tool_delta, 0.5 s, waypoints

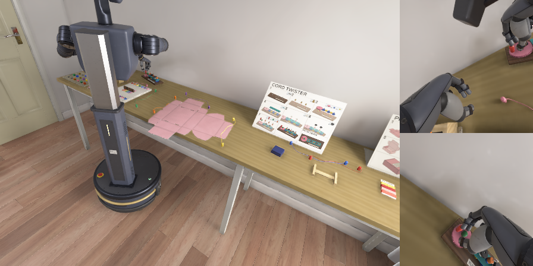R -445 650 1811, 0 100 4, 51 -3 86, 18, tips 15 29 124, 23 60 123, 6 64 125, -10 40 66, -22 39 60. L -665 627 1802, 0 100 0, -29 0 -96, 22, tips 15 -28 124, 24 -65 125, 7 -65 125, -10 -40 66, -22 -39 60. Base. Camera 723, 5 59 81, 100 -8 0

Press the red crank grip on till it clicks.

R497496524504498500508t500500500i502513504m500501500r500501499l500500499 L499496503499500500500t500500500i500500500m500500500r500500499l500500500 B500500500
